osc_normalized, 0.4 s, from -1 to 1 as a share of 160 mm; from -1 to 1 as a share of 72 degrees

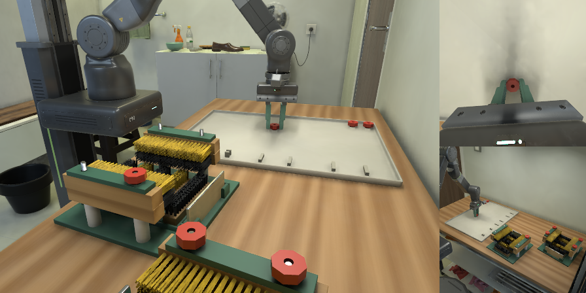R 574 54 20, 0 0 -100, -98 -19 0, 27. Base. Camera 693 -799 301, -30 88 -38, 95 32 -1

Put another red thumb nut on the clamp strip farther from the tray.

[-0.004, -0.007, 0.076, 0.000, 0.000, 0.000, 0.72, 0.000, 0.000, 0.000]
